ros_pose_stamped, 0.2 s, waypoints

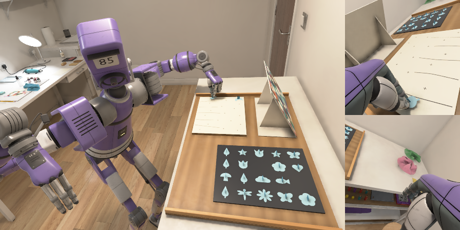R 316 -367 1117, 0 0 -100, 100 0 0, 96, tips 15 -12 123, 21 106 124, 4 106 125, -13 107 122. L 195 538 928, 3 -16 -99, -98 16 -5, 0, tips 14 -40 125, 16 -52 126, 7 -44 67, -10 -42 60. Camera 850 -427 1587, -61 57 -55, 74 66 -13
right_pose: {position: {x: 0.3162, y: -0.3674, z: 1.1165}, orientation: {x: 0.707, y: 0.707, z: 0.000, w: 0.000}}
right_gripper: {position: 0.0960}
right_thumb: {thumb_x: 0.0149, thumb_y: -0.0120, thumb_z: 0.1231}
right_index: {index_x: 0.0211, index_y: 0.1056, index_z: 0.1242}
right_middle: {middle_x: 0.0039, middle_y: 0.1063, middle_z: 0.1253}
right_ring: {ring_x: -0.0126, ring_y: 0.1067, ring_z: 0.1216}
left_pose: {position: {x: 0.1946, y: 0.5381, z: 0.9279}, orientation: {x: 0.643, y: -0.762, z: 0.070, w: 0.040}}
left_gripper: {position: 0.0000}
left_thumb: {thumb_x: 0.0143, thumb_y: -0.0404, thumb_z: 0.1254}
left_index: {index_x: 0.0165, index_y: -0.0520, index_z: 0.1257}
left_middle: {middle_x: 0.0065, middle_y: -0.0442, middle_z: 0.0673}
left_ring: {ring_x: -0.0101, ring_y: -0.0417, ring_z: 0.0598}

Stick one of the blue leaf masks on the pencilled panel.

right_pose: {position: {x: 0.3163, y: -0.3674, z: 1.1165}, orientation: {x: 0.707, y: 0.707, z: 0.000, w: 0.000}}
left_pose: {position: {x: 0.1947, y: 0.5382, z: 0.9189}, orientation: {x: 0.643, y: -0.762, z: 0.070, w: 0.039}}
left_thumb: {thumb_x: 0.0164, thumb_y: -0.0487, thumb_z: 0.1226}
left_index: {index_x: 0.0168, index_y: -0.0487, index_z: 0.1246}
left_middle: {middle_x: 0.0065, middle_y: -0.0442, middle_z: 0.0674}
left_ring: {ring_x: -0.0100, ring_y: -0.0414, ring_z: 0.0597}
